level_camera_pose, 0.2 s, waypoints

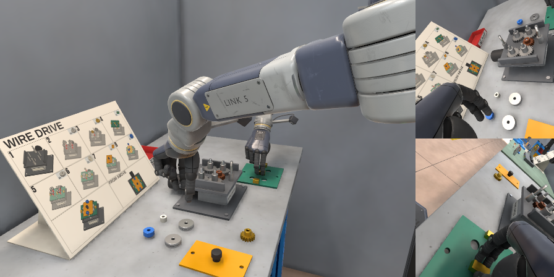R 185 463 1002, -1 100 -3, -36 -4 -93, 9, tips 14 34 124, 23 58 126, 6 58 126, -10 42 56, -22 42 51. L -50 314 584, 0 100 0, 41 0 -91, 38, tips 15 -20 124, 24 -73 126, 7 -73 125, -10 -40 66, -21 -39 60. Base. Camera 486, 0 33 94, 100 0 0
R546616500499600497464496407009t500500500i500500500m500500500r500500500l500500500 L488579396500600500541500409038t500500500i500500500m500500500r500500500l500500500 B500500500

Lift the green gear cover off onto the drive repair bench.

R546616500499600497464497407012t500498500i500503500m500502500 L488579396500600500541500409037m499500500l500500499 B501500500
